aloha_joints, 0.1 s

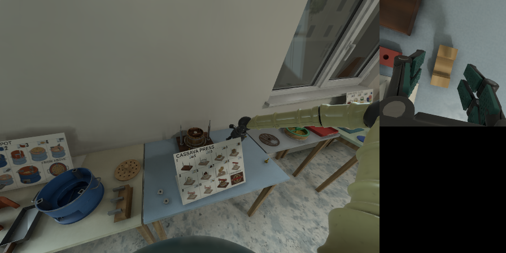R joints 120 56 33 102 92 42 32, 775 -429 111, 28 5 -96, 16 -99 0, 68. Torso joints 656. Base. Camera 136 -14 779, 79 -11 -60, -14 -99 0
[2.088, 0.969, 0.582, 1.777, 1.599, 0.732, 0.553, 0.60, 0.656, 0.000, 0.000, 0.000]

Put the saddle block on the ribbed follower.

[2.078, 0.977, 0.584, 1.770, 1.614, 0.725, 0.498, 0.60, 0.656, 0.000, 0.000, 0.000]
